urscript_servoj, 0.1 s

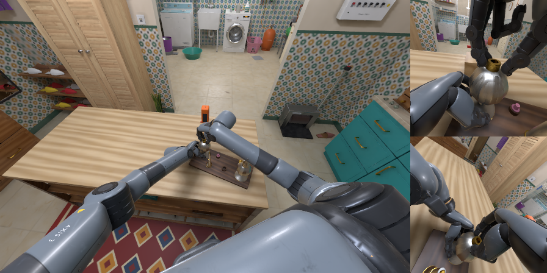R joints 13 36 -25 104 32 -62 11, 579 -204 141, 0 -1 -100, 92 39 0, 20, tips 17 27 124, 25 64 125, 6 63 124, -14 43 57. L joints 55 -2 -80 36 93 -12 26, 583 -197 28, -24 -64 -73, -95 29 6, 25, tips 19 -18 124, 26 -75 125, 6 -44 70, -13 -41 62. Torso joints 782. Base. Camera 117 -27 738, 61 -24 -75, -37 -93 0
servoj([0.2325, 0.6260, -0.4413, 1.8134, 0.5580, -1.0833, 0.1856]) # right
rq_move(203) # right
set_thumb([0.017, 0.027, 0.124]) # right
set_index([0.025, 0.064, 0.125]) # right
set_middle([0.006, 0.063, 0.124]) # right
set_ring([-0.014, 0.043, 0.057]) # right
servoj([0.9628, -0.0411, -1.3939, 0.6283, 1.6279, -0.2149, 0.4606]) # left
rq_move(188) # left
set_thumb([0.019, -0.018, 0.124]) # left
set_index([0.026, -0.075, 0.125]) # left
set_middle([0.006, -0.044, 0.070]) # left
set_ring([-0.013, -0.041, 0.062]) # left
set_torso([0.782])
set_base([0.000, 0.000, 0.0000])

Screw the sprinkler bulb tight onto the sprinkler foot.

servoj([0.3524, 0.7469, -0.4613, 1.7047, 1.0580, -1.0614, -0.3730]) # right
rq_move(202) # right
set_thumb([0.017, 0.029, 0.124]) # right
set_index([0.025, 0.065, 0.124]) # right
set_middle([0.006, 0.064, 0.124]) # right
set_ring([-0.014, 0.042, 0.062]) # right
servoj([0.9516, -0.1206, -1.2784, 0.4853, 1.7002, -0.2812, 0.2640]) # left
rq_move(229) # left
set_thumb([0.017, -0.027, 0.122]) # left
set_index([0.025, -0.067, 0.124]) # left
set_ring([-0.013, -0.041, 0.063]) # left
set_torso([0.781])
set_base([0.000, 0.000, 0.0002])
